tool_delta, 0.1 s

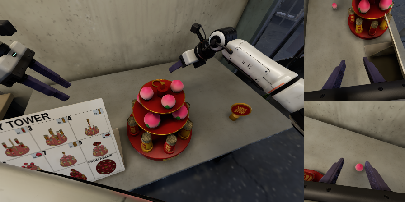R 129 369 530, -34 77 54, 85 1 52, 68. L -309 314 311, 44 89 14, 31 0 -95, 57. Base. Head 12 50. Camera 542, 0 77 64, 100 0 0

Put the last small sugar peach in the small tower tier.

R492522547490506511500 L500500500500500500500 B500500500
